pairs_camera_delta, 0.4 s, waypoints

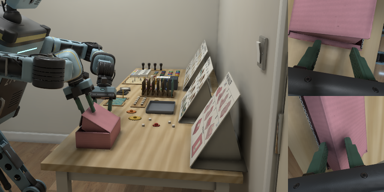R -227 61 1445, 35 92 19, 93 -32 -19, 33. L -189 80 1585, -6 97 -25, -99 -2 13, 56. Base. Camera 533, 0 -97 -24

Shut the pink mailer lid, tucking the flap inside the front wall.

R: position x=+0 y=+9 z=+2 rotation rx=-0.2 ry=+0.8 rz=-2.0 grip=-1 | L: position x=-1 y=+7 z=+2 rotation rx=+0.7 ry=+0.1 rz=+0.3 grip=+1
